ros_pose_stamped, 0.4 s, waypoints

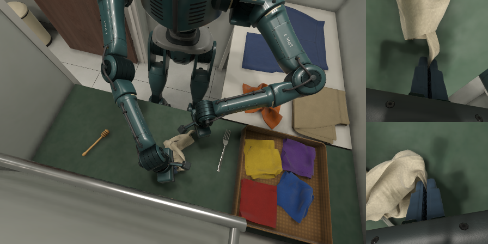R 581 75 834, 4 31 -95, 96 24 12, 3. L 395 146 823, -1 0 -100, -91 -41 0, 2. Base. Camera 638 89 1530, -36 -2 -93, -17 99 5
right_pose: {position: {x: 0.5813, y: 0.0753, z: 0.8343}, orientation: {x: -0.601, y: -0.783, z: -0.138, w: 0.080}}
right_gripper: {position: 0.0030}
left_pose: {position: {x: 0.3952, y: 0.1460, z: 0.8225}, orientation: {x: 0.841, y: -0.541, z: -0.003, w: 0.001}}
left_gripper: {position: 0.0017}
base: {forward: 0.0000, left: 0.0000, turn_left: 0.000}

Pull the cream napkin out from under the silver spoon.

right_pose: {position: {x: 0.5821, y: 0.0762, z: 0.8317}, orientation: {x: -0.604, y: -0.782, z: -0.137, w: 0.078}}
right_gripper: {position: 0.0303}
left_pose: {position: {x: 0.3953, y: 0.1461, z: 0.8225}, orientation: {x: 0.841, y: -0.541, z: -0.003, w: 0.001}}
left_gripper: {position: 0.0000}
base: {forward: 0.0000, left: -0.0001, turn_left: 0.000}
